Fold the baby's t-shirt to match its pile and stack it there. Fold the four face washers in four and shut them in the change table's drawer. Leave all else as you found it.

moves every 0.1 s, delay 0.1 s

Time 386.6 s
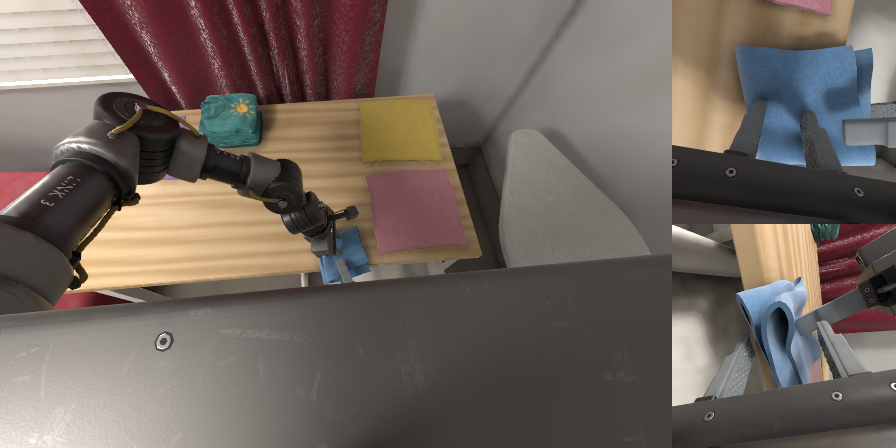C566 R499684303468526591491403524064e556626202 L498683317534594501503500400036e424580321

hold
R500500500
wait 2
R501498500500500500492
R502497499500500500481
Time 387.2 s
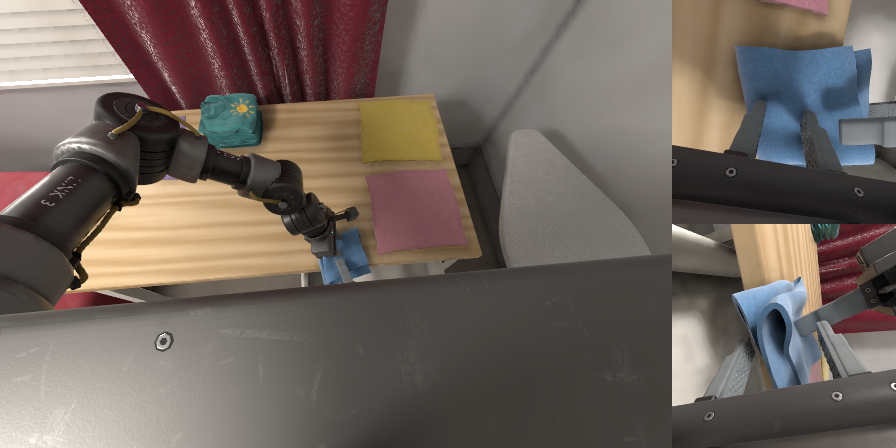C566 R499684303468526591491403524064e556626202 L499683316534594501503500400036e424580321

R502496497
R502497496500500500486
R502498497
R502499498500500500488
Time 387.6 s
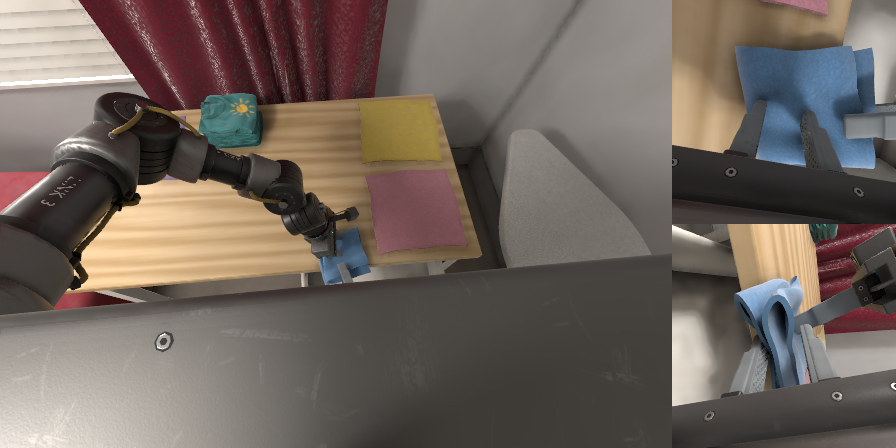C566 R500683302468526591491403524034e557625201 L499683316534594501503500400036e424580321

R501502499
R501504500500500500490
R501505500
R500505499500500500493
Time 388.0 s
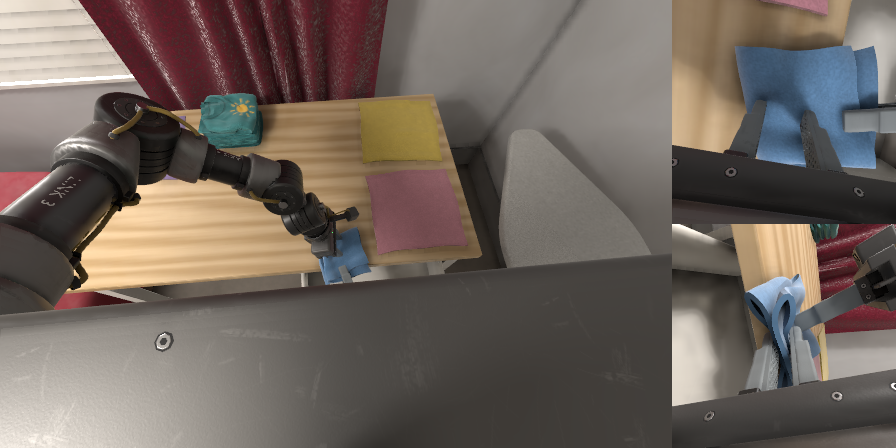C566 R501684301468526591491403524013e557625201 L499683316534594501503500400036e424580321

R500505499500500500493
R500503499500500500495
R500502500500500500495
R500502500499500500495
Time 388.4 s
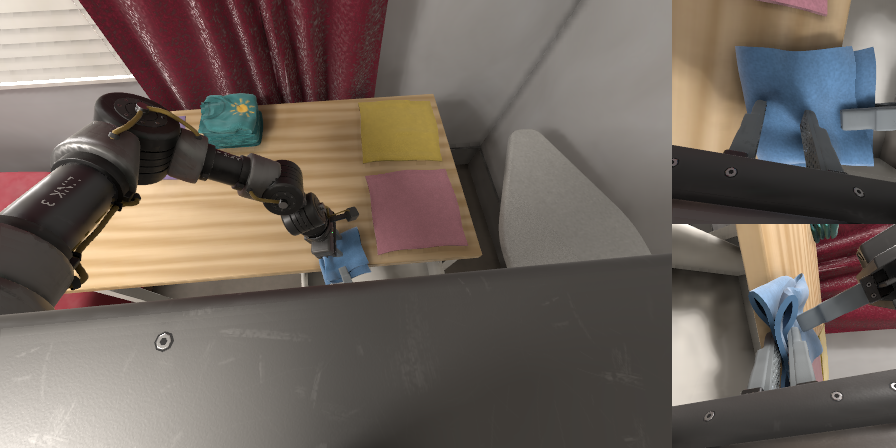C566 R501685301468525591491403524010e557625202 L499683316534594501503500400036e424580321

hold
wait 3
L499494500
L498486500
L492478502
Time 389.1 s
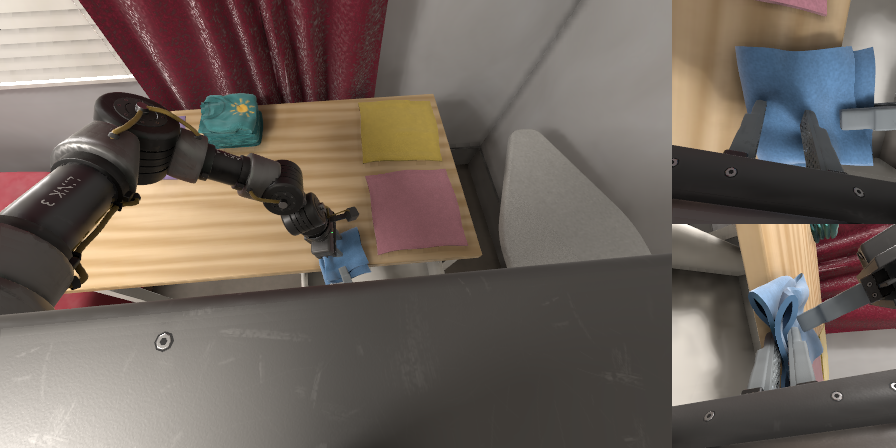C566 R501685301468525591492403524010e557625202 L498682316534594501503500400036e424580321

R500501499 L484473504500500500497
R501497498497499499500 L474473507502499501500
R503493495495499498500 L466477510504497501500e469476503
R504489492494498498500 L461480512506497501500
